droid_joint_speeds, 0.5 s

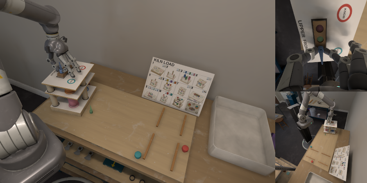R joints -79 30 -42 100 -2 76 75, 415 369 1108, -6 -9 -99, 41 -91 6, 14, tips 0 -20 175, 30 96 176, 0 17 177, -30 95 176. Torso joints 850. Base. Camera 56 -460 1711, 59 44 -67, 66 -75 8

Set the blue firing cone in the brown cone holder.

[0.00, 0.01, 0.00, 0.01, 0.01, -0.02, 0.00, 1.00, 0.000, -0.012, 0.006, 0.000, 0.000, 0.000, 0.000, 0.020, 0.009, 0.000, 0.000, 0.000, 0.000, 0.000, 0.000, 0.000]
